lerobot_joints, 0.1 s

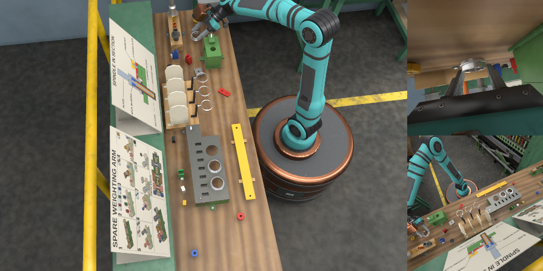R joints 83 8 112 62 61 -107, 320 -649 856, 79 -11 -60, 14 99 0, 52. Camera 975 458 2227, -24 -38 -89, -85 53 0
{"j1.pos": 82.5, "j2.pos": 7.8, "j3.pos": 111.7, "j4.pos": 62.0, "j5.pos": 61.2, "j6.pos": -107.2, "grip.pos": 47}

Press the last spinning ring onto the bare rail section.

{"j1.pos": 82.4, "j2.pos": 5.9, "j3.pos": 108.9, "j4.pos": 59.9, "j5.pos": 63.3, "j6.pos": -102.6, "grip.pos": 38}
